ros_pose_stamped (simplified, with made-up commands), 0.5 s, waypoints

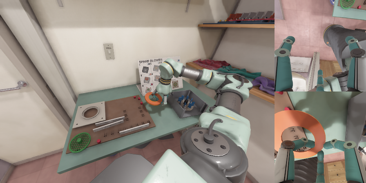R 320 -481 110, 0 0 -100, -93 -37 0, 23, tips 0 -23 132, 14 9 132, -15 10 132. L 318 265 347, 0 0 -100, 22 -98 0, 142, tips 0 82 147, 71 -41 147, -71 -41 147. Base. Head -42 36. Camera 89 -60 527, 60 -54 -59, -67 -74 0
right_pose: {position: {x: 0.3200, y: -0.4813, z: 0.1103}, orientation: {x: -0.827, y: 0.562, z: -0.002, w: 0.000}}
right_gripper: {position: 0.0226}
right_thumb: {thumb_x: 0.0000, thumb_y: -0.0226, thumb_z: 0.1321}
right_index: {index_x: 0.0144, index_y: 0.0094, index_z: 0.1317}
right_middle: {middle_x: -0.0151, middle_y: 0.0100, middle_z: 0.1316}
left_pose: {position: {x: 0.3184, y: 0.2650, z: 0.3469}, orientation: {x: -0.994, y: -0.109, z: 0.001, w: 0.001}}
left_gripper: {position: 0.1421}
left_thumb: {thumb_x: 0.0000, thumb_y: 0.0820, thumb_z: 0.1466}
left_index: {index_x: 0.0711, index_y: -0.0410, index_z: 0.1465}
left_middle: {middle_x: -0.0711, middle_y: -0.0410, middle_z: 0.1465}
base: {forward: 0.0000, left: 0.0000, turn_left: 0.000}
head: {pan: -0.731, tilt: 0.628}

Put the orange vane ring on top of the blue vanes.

right_pose: {position: {x: 0.2473, y: -0.5773, z: 0.1203}, orientation: {x: -0.548, y: 0.836, z: -0.001, w: -0.002}}
right_gripper: {position: 0.0090}
right_thumb: {thumb_x: 0.0000, thumb_y: -0.0193, thumb_z: 0.1306}
right_index: {index_x: 0.0132, index_y: 0.0069, index_z: 0.1306}
right_middle: {middle_x: -0.0145, middle_y: 0.0080, middle_z: 0.1307}
left_pose: {position: {x: 0.3187, y: 0.2649, z: 0.3468}, orientation: {x: -0.994, y: -0.105, z: 0.003, w: 0.000}}
base: {forward: 0.0000, left: -0.0003, turn_left: 0.000}
